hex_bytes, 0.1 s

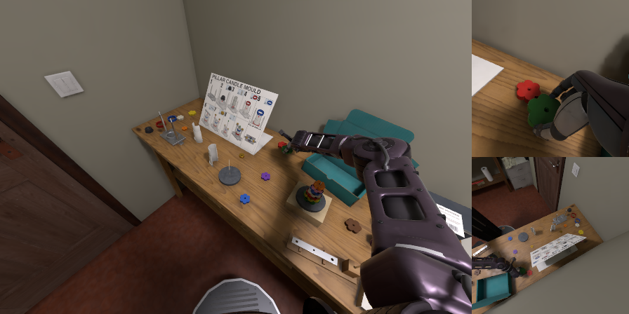R 256 536 568, -26 93 26, 69 -1 72, 28, tips 12 12 104, 13 66 105, 5 38 53, -9 35 47, -18 35 43. Base. Camera 572, 0 72 69, 100 0 0

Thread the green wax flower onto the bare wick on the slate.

88D7177908227FE77BD8B800800800800800800800800800800800800800800800800800800
